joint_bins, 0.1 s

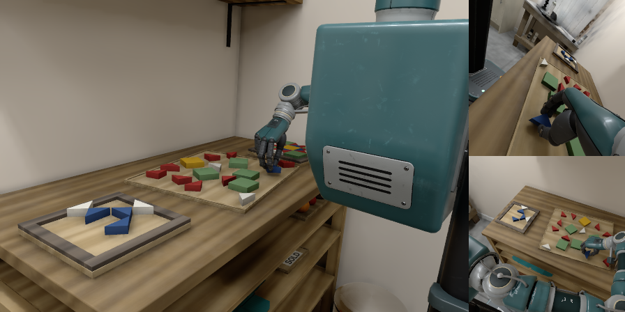R joints 82 74 -92 85 128 -76 -90, 469 -336 42, 0 4 -100, -4 100 4, 20, tips 15 29 124, 24 62 126, 6 64 125, -10 40 63, -21 39 57. Torso joints 648. Base. Camera -108 494 330, 64 -73 -26, -74 -67 5

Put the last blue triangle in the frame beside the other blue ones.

131 128 130 134 127 128 136 13 128 128 128 128 128 128 128 128 128 128 128 128 128 128 128 128 128 128 128
